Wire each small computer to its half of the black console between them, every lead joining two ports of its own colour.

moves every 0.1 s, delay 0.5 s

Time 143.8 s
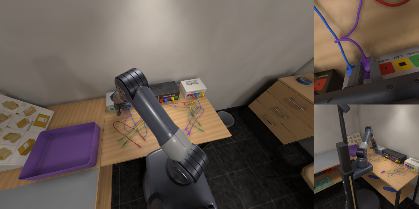C553 R432683373493596526404500473015e478564318 E488553

R499500506
R499500507
R499500508
R499500509
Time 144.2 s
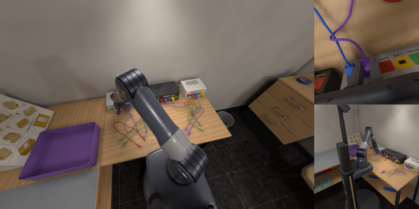C553 R432683375493596526404500473015e478565319 E488553

R499500509
R499500509
R501500501501500500500
hold
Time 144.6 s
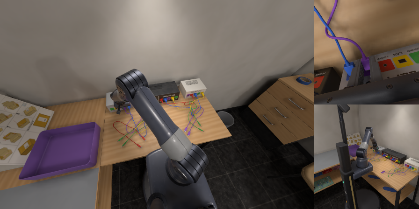C553 R431683376493597525404500473015e478566320 E488553

hold
hold
hold
hold
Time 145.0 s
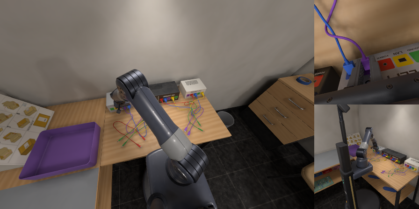C553 R431683377494597524404501473015e478567321 E488553

R501500501501501501510
R501499500
hold
R501497498
R502488496
R503479493500498500520
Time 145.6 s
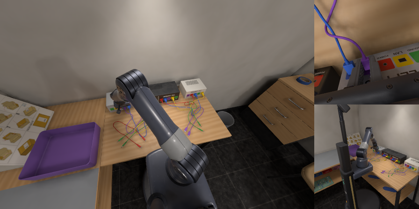C553 R431683376494597525404501472015e478566320 E488553

R507476484499490500500
R512479475499481500500
R515487473498471499500
R516495473497464498500
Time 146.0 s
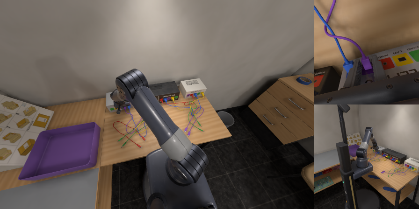C553 R431682376493596526404500473025e478566320 E488553

R517498473497461498500
R518499473498459498500
R518499473498459498500
R519500473498460497500
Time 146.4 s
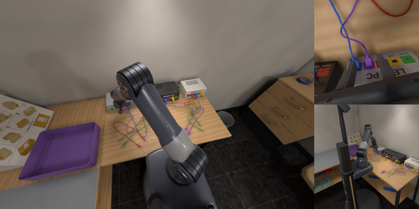C553 R435673368488597523411500453045e483557315 E488553

R519500473499460497500
R519499473500459497500
R520499474500459497500
R520500474500460497500
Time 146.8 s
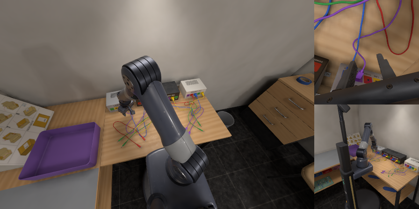C553 R442673356481598510453500411045e489550312 E488553

R520499474501459497500
R520499475501459497500
R520499475502460498500
R521500475502460498500
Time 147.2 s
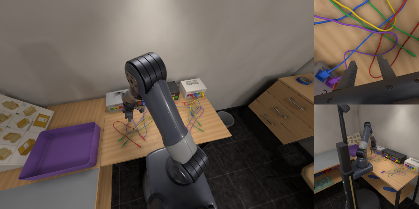C553 R450673345484599498513500401045e493546310 E488553

R520500476502460498500
R519500476502460499500
R520499476503460499500
R520499476503460499500
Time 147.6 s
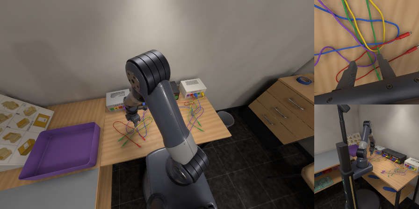C553 R459673333492599492569500427045e495543307 E488553

R519501476503459500500
R518505478502460501500
R515511482502462501500
R510516487502466501500
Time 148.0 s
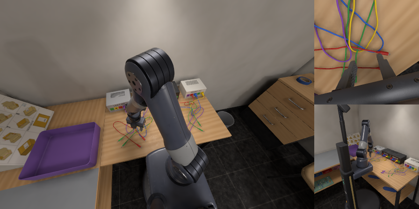C553 R467673323499600493598500480045e496540301 E488553

R505516494501479501500
R502512499500491501500
R501507500500497500500
R501502500
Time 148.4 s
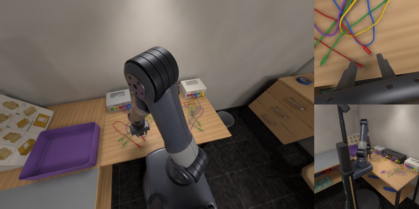C553 R475674313501600497592500540045e498537296 E488553

hold
hold
R498511505500500501478
R496521509
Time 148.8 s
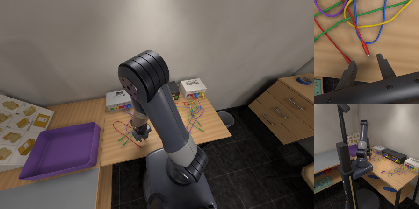C553 R477681311501600499577500564045e493540298 E488553

R497523507501501501500
R499519502
R500513500
R501508500
R501504500
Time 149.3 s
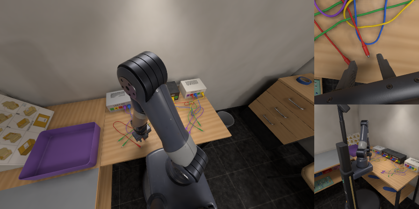C553 R477683312501600499577500564041e491542300 E488553

R501503500500500500478
hold
R501503499
hold
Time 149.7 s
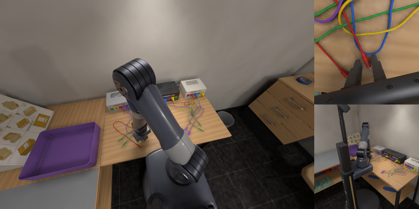C553 R476691313500600500577500563023e485549306 E488553

hold
hold
R500492499
R500481499
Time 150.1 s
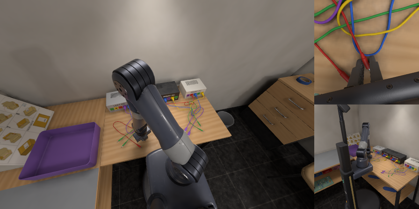C553 R476692314500600501578499563011e484549306 E488553

R501476499
R501478499
R501486500
hold
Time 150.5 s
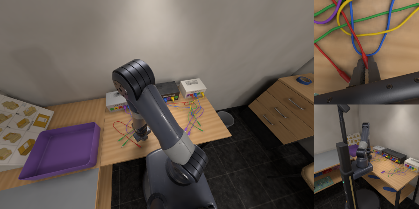C553 R476691313500600501578499563010e484549306 E488553

hold
hold
hold
hold
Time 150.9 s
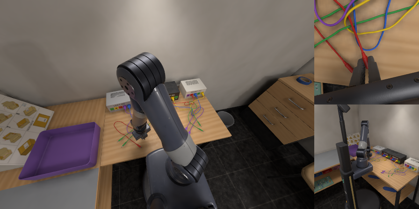C553 R476682313500600501578500563010e491542301 E488553

hold
R501500500
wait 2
R500490506
R499482513500504500500
R498483517499519500500
R497488520499534500500
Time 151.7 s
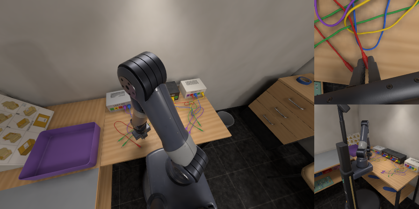C553 R476682313500600500578500563010e492541300 E488553

R497492522499540499500
R497495522498540499500
R496498522498541500500
R496499522499540500500
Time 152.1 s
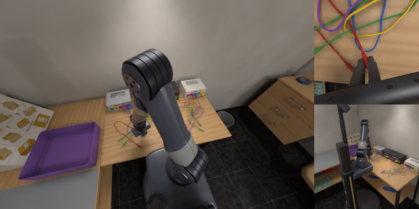C553 R475677317500600500581500558010e495539299 E488553

R496499523499540500500
R496499523499540501500
R496500523499541501500
R496500523499541501500
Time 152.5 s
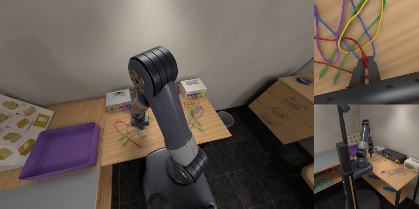C553 R473674327500600497600500502010e498539302 E488553

R496499523500540502500
R496499523500541502500
R496500523500540502500
R496500524500540502500
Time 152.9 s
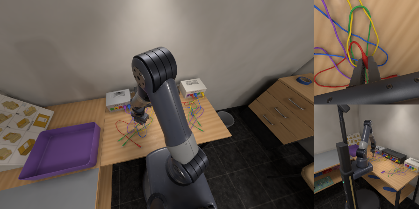C553 R471674337497600496582500443010e499541307 E488553

R496499523500540502500
R497499523500540501500
R497499524501541501500
R497499525501541502500
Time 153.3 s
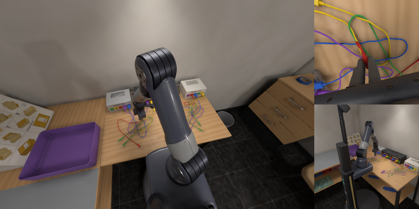C553 R469674347492600498533500406010e499544312 E488553

R497500524502541502500
R497500524502541501500
R497501523502541501500
R497502523502539501500
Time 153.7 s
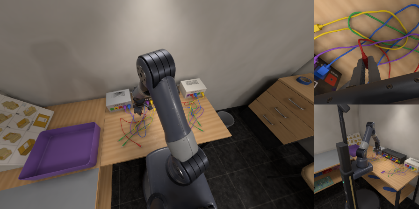C553 R467674358490599503472500404010e500546316 E488553

R497506522502532501500
R498509520501523501500
R499510514501512501500
R500509508
